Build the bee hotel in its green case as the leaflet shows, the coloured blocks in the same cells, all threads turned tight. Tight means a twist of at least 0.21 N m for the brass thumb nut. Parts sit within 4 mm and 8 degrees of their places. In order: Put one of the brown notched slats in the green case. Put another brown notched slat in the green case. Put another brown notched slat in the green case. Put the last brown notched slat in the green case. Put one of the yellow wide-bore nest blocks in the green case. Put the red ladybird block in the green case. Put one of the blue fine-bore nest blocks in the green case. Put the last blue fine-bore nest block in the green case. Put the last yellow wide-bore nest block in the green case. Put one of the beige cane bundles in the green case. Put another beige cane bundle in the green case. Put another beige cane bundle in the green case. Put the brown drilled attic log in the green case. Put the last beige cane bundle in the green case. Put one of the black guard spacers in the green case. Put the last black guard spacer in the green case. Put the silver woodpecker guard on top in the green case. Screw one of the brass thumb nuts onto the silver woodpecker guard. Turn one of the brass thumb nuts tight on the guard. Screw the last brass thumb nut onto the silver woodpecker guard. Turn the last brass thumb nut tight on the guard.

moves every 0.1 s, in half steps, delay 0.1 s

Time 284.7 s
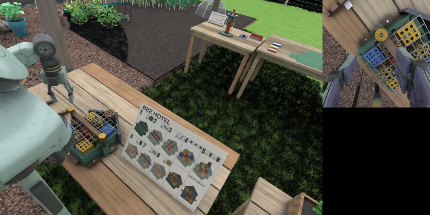C542 R398642407500600499597500525060e329616360

hold
hold
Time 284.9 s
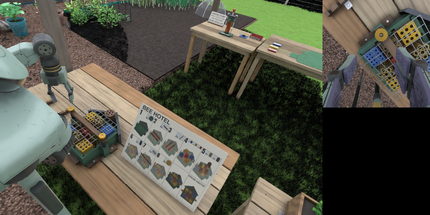C542 R398642407500600499597500525060e329616360

done
